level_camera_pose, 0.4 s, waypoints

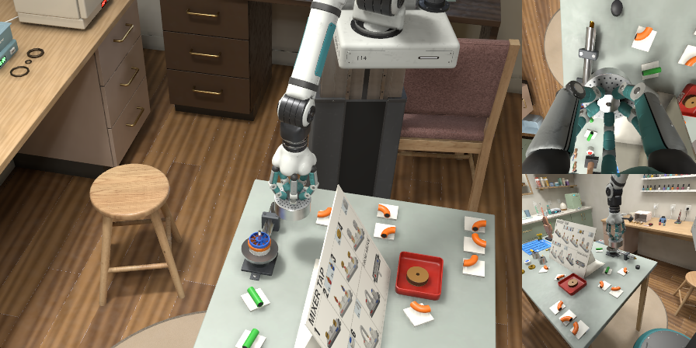R 75 1237 1392, 0 100 0, 56 0 -83, 30, tips 0 -24 146, 21 -7 146, 13 18 146, -13 19 146, -21 -7 146. Base. Camera 1419, 0 65 76, 100 0 0
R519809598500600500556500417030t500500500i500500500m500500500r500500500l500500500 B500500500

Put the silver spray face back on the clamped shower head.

R500808584500600500556500417015t500509496i490504495m493489494r507491494l511504495
